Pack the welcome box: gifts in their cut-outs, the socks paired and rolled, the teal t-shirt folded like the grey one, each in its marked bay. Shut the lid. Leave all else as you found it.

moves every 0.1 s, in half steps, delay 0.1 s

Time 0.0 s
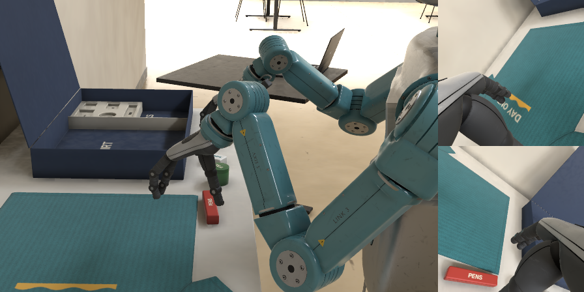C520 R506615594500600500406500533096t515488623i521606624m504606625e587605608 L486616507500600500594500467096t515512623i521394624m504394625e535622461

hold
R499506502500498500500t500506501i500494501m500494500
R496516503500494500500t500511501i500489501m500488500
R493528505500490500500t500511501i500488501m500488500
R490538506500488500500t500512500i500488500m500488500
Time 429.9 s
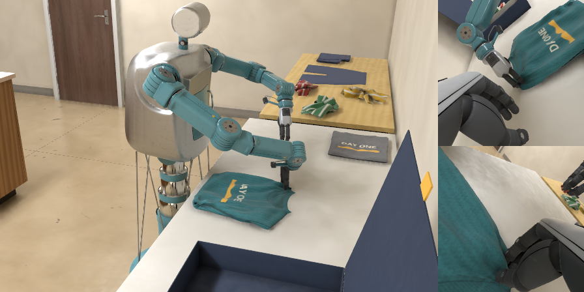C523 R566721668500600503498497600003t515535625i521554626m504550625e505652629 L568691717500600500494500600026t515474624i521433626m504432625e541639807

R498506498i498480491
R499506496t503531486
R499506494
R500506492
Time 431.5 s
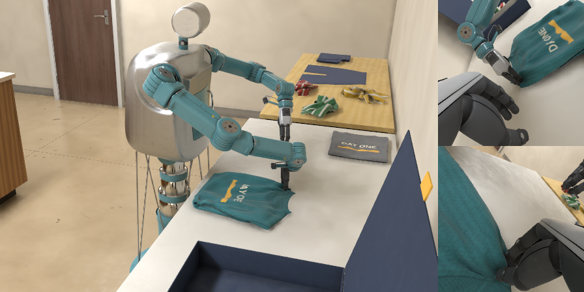C523 R566721666500600503498497600001t516536625i520552626m507551626e505652629 L568691717500600500494500600026t515474624i521433626m504432625e541639807

R495486497498506500500e491492472
R493472494498508500500e486490460
R489464496498510500500t503531486
R487460495498512502500
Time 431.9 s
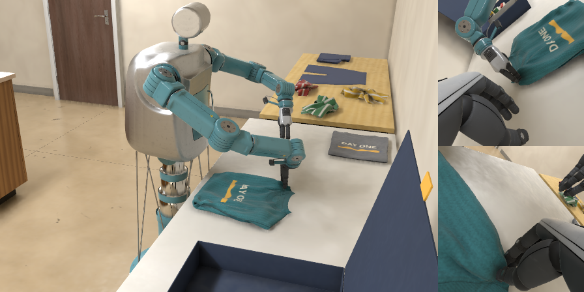C523 R565718665500600502501498600001t516536625i520552626m507551626e503651624 L568691717500600500494500600026t515474624i521433626m504432625e541639807

R489462494500512502500
R489464494500512500500
R487466491500514500500
R486470491500516500500
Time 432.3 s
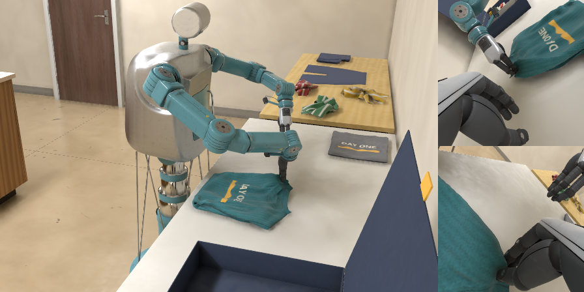C523 R562709664500600500511500599001t515536625i520552626m507552626e499648615 L568691717500600500494500600026t515474624i521433626m504432625e541639807

R486472489500516500500
R486474489500514500500
R486474489500514500500
R484476487500516502500
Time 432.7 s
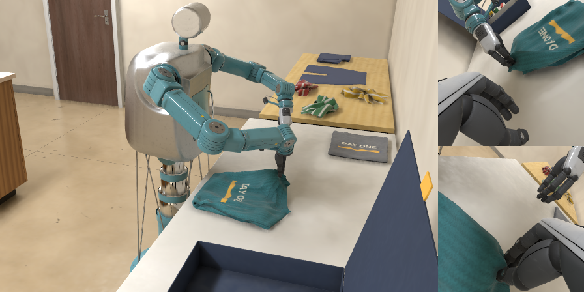C523 R559703661500600500523500597001t515536625i520552625m507552627e494646608 L568691717500600500494500600026t515474624i521433626m504432625e541639807

R486476487500516500500
R488478489500514500500
R487480491502512500500
R491484494502510500500
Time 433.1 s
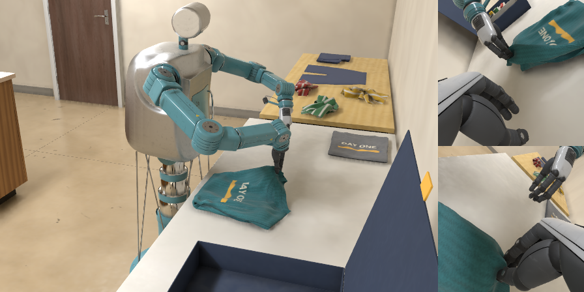C523 R556698659500600500533500594001t515536625i520552625m507552627e489644602 L568691717500600500494500600026t515474624i521433626m504432625e541639807

R493490494500506502500
hold
hold
R500500500500500500500
hold
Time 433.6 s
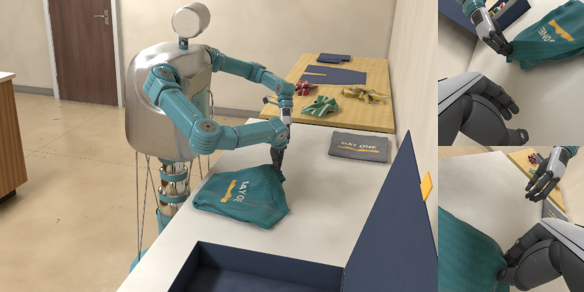C523 R555696658500600500537500593001t515536625i520552625m507552627e487643600 L568691717500600500494500600026t515474624i521433626m504432625e541639807

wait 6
R500498500
R495494495498504500500e496488491
R490488490498508502500
R483480482498514502500
R478476477495516503500
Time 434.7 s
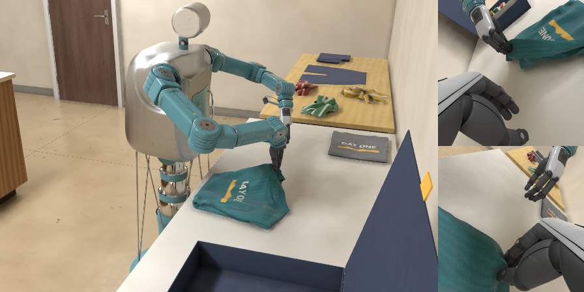C523 R554695657499600499540501592001t515536625i520552625m507552627e486641598 L568691717500600500494500600026t515474624i521433626m504432625e541639807

R477474475493518503500
R477474475493518503500
R477474475495518505500
R477474475495518505500
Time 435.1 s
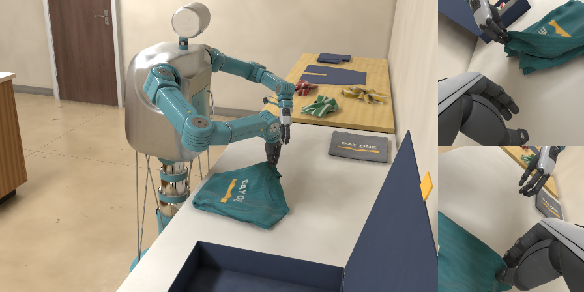C523 R549690652497600495551505586001t514535625i520551625m507552627e481637593 L568691717500600500494500600026t515474624i521433626m504432625e541639807

R477476475495518505500
R478476475495518503500
R479478473495518505500
R479480473495518505500
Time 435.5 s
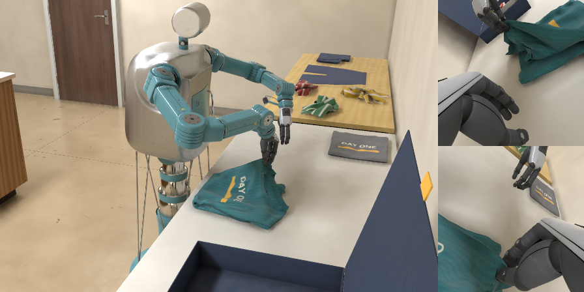C523 R545685647494600493560510579001t514535625i520551625m507552627e476633589 L568691717500600500494500600026t515474624i521433626m504432625e541639807

R479482473495518505500
R479482473495518505500
R479484473495518505500
R478484475495516505500
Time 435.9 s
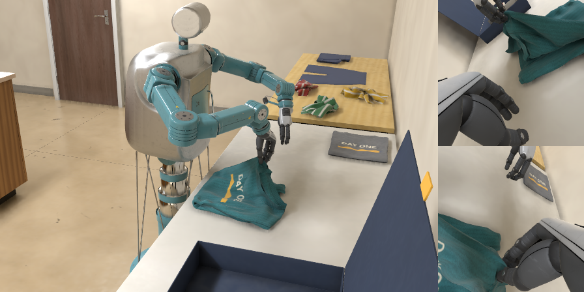C523 R540680640489599490571515568001t514535625i520551625m507552627e470630586 L568691717500600500494500600026t515474624i521433626m504432625e541639807

R482486476495516505500
R486488479497514505500
R489490483497510504500
R492492490498506502500
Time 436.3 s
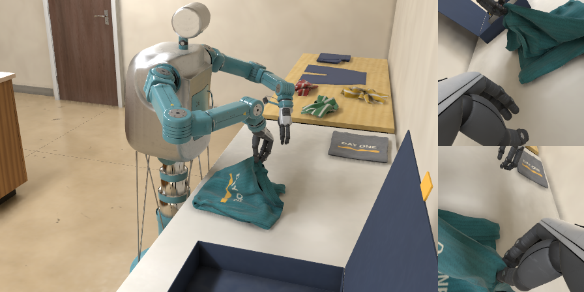C523 R535677635484598488578520559001t514535625i520551625m507552627e466628584 L568691717500600500494500600026t515474624i521433626m504432625e541639807

R495496495
R498498498500502500500
hold
hold
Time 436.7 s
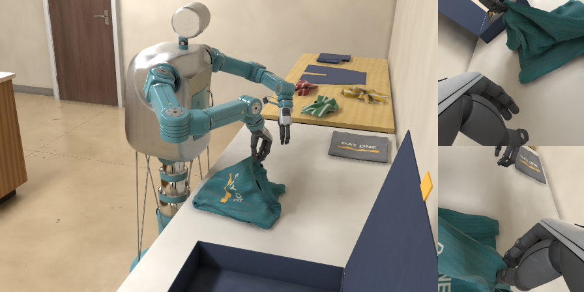C523 R534676634483598488580521556001t514535625i520551625m507552627e465627584 L568691717500600500494500600026t515474624i521433626m504432625e541639807

hold
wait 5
L497504485500504500500t500502500i500498500m500498500
L494510468500506500500t500505500i500495500m500495500
L493516452500508500500
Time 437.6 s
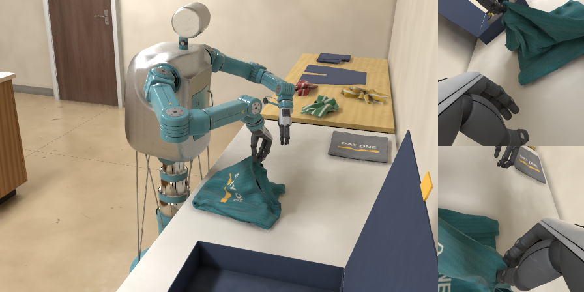C523 R534676634483598488580521556001t514535625i520551625m507552627e465627584 L568692715500600500496500600028t515475624i521432626m504431625e542640806

L490520439500510500500
L489522434500512500500
L489524433498514500500e517514438
L489524433498514500500
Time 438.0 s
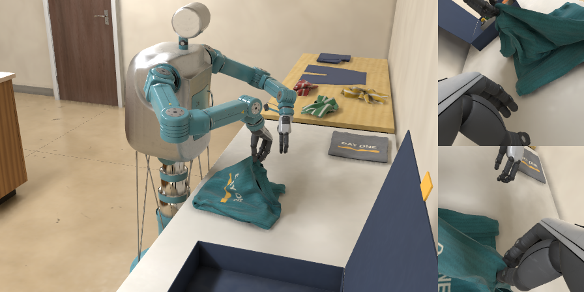C523 R534676634483598488580521556001t514535625i520551625m507552627e465627584 L566696702500600500504500600036t515479624i521428626m504428625e545644795

L489522433498512500500
L487522432500512500500
L487522432500512500500
L489522433498512500500
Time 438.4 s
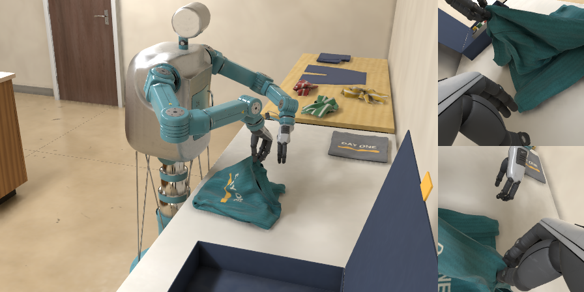C523 R534676634483598488580521556001t514535625i520551625m507552627e465627584 L563701688499600500514501599036t515479624i521428626m504428625e548647781

L489522434498512500500
L487522434498512500500
L488526436498512500500
L490536447498510500500
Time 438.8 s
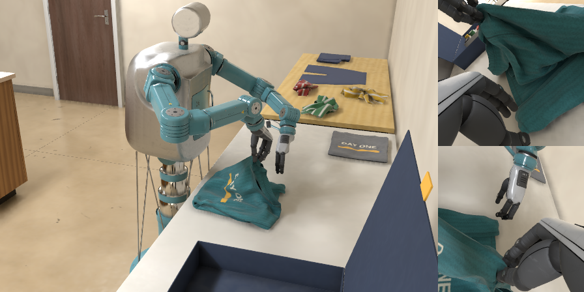C523 R534676634483598488580521556001t514535625i520551625m507552627e465627584 L561705675499600499521501598036t515479624i521428626m504428625e547650766

L491548462498508500500
L494554478498506500500
L498552489500504500500
L499540496500502498500
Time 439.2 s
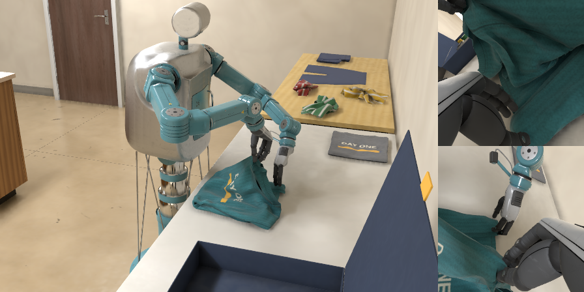C523 R534676634483598488580521556001t514535625i520551625m507552627e465627584 L559716666499600498528503596036t515479624i521428626m504428625e543654754

L498528498
L500516500
hold
hold
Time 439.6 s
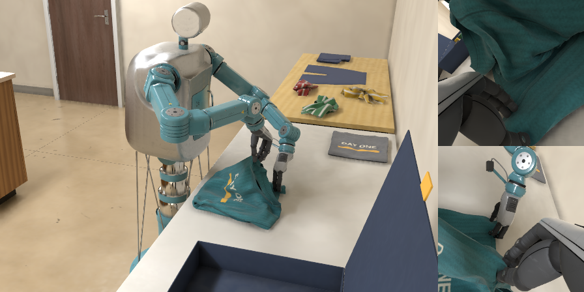C523 R534676634483598488580521556001t514535625i520551625m507552627e465627584 L559721666500600498529502596036t515479624i521428626m504428625e540656752

hold
Li501500500
Lt500499500i501501500
L500502500t500494500i500506500m500504500
L500504500t500495500
Lt500495500i500506500m500504500
Lt500496500i500507500m500504501
Lt500496500i500507500m500504501
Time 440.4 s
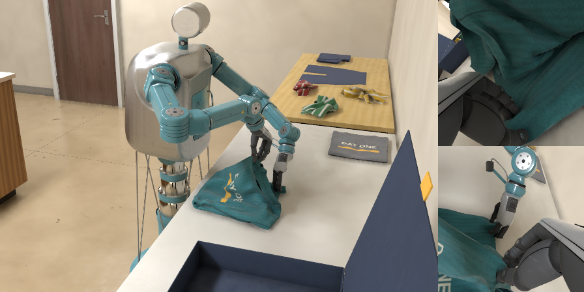C523 R534676634483598488580521556001t514535625i520551625m507552627e465627584 L559721665500600498529503596026t515473624i521433626m504432625e540656751

Lt500496500i500507499m500505500
Lt500496500i500508499m500505500
Lt500496500i500507499m500505500
Lt500495500i500506500m500505500
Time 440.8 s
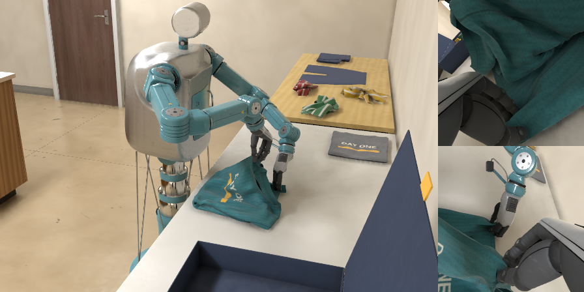C523 R534676634483598488580521556001t514535625i520551625m507552627e465627584 L559721665500600497529503596016t515470625i521440626m504437625e540656751

Lt500495500i500506500m500505500
Lt500494500i500507500m500505500
Lt499493499i500508499m500505500
Lt499492499i500505499m500506500
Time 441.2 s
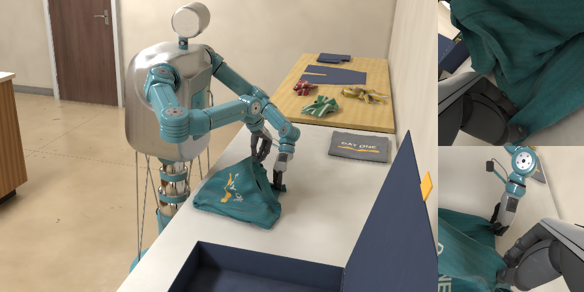C523 R534676634483598488580521556001t514535625i520551625m507552627e465627584 L559721665500600497529503596008t516467625i522445627m504443626e540656751

Lt499496499i499503499m500506500
Lm500507499
Lt500487497i499509497m500504498
Lt502475492i499516494m500506496
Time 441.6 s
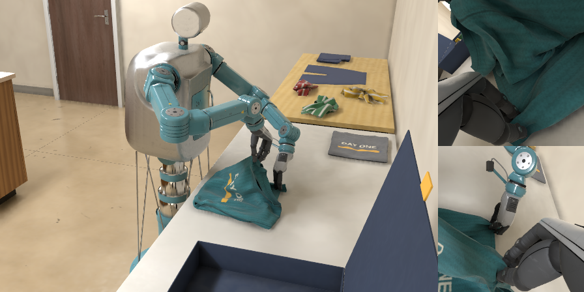C523 R534676634483598488580521556001t514535625i520551625m507552627e465627584 L559721665500600497529503596006t515468626i521448626m504447627e540656751

Lt503466486i498522490m501509494
L502506502t503464484i496522489m501511494
hold
Lt503465485i496522489
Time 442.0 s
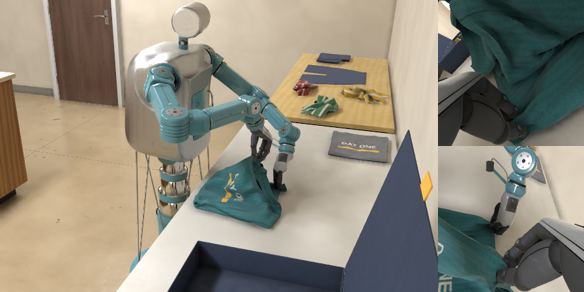C523 R534676634483598488580521556001t514535625i520551625m507552627e465627584 L559721665500600498529502596003t516466626i522449626m505447626e540656751

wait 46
R503498496500502500500 L503492507500496500500e510492512
R503492495502504498500 L504474511500492500500
R506486491503506496500 L505452513498488502500
R506482489503506495500 L505438517498484502500
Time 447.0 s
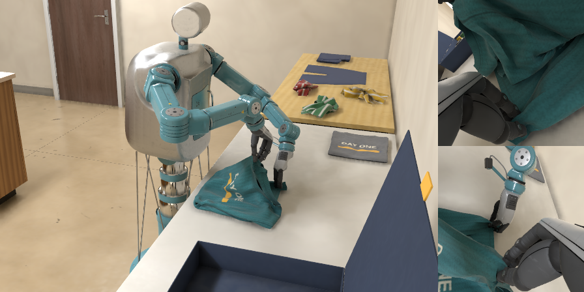C523 R535676633484598489581520555001t514535625i520551625m507552627e465627583 L559719667500600498526502597003t516466626i522448626m505447626e542655754

R509482486504508493500 L506432522500482500500
R509480486504508493500 L507434524500480500500
R509476486504510493500 L512438529496478499500
R511474484504512491500 L515442536494478499500
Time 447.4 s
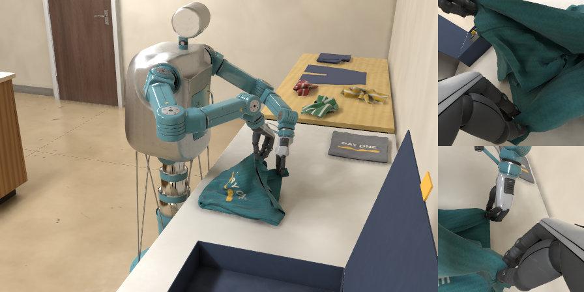C523 R536672631487599492584515552001t514536625i520551625m507552627e462625583 L560707670500600497515503599003t515466626i522448626m505447626e547650764

R511472484504514489500 L518446540494476501500
R512470482504514489500 L520450543494476501500e508478559
R512470482504514489500 L519452545494476499500
R512472482504514489500 L519452545494476499500
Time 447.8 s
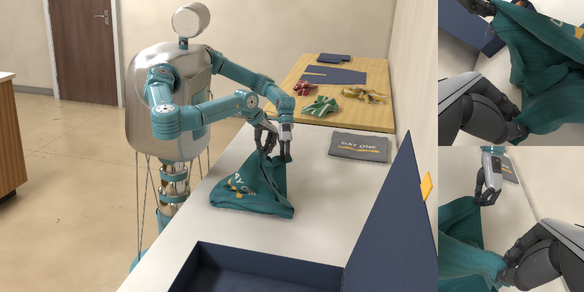C523 R539666627495600496590506543001t513536625i520551625m508552627e458624582 L564693679501600492496508600003t515466626i522448626m505447626e549646777

R512470482504514489500e486484497 L519450545494474499500
R512470482504514489500 L519450545494474499500
R511470484504516489500 L519450545494476499500
R512472482504516489500 L519452545494476499500
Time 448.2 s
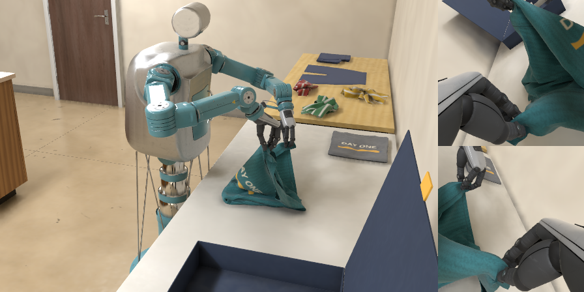C523 R542660624502600499594498535001t513536625i520551625m508553627e455621581 L568684687504599489480512597003t514466625i522448626m505447626e548642788

R512470482504514489500 L519452545494474499500
R512470482504514489500 L519452545494474499500
R512470482502514488500 L519452545492476498500
R511470484502514488500 L521450545492476498500
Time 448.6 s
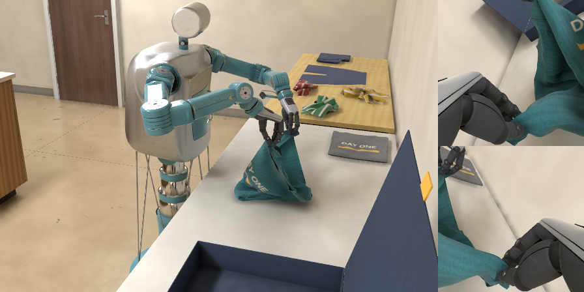C523 R545653620511599502597488523001t513536625i520551625m508553627e452620580 L573672698508598485460517590003t514466625i522449626m505446626e546639798

R513468486502514488500 L522450543493478496500
R513466484501512486500 L524448542491480492500
R513466484501512484500 L524448542492480490500
R513464486501512484500m497486492 L526448542492480490500
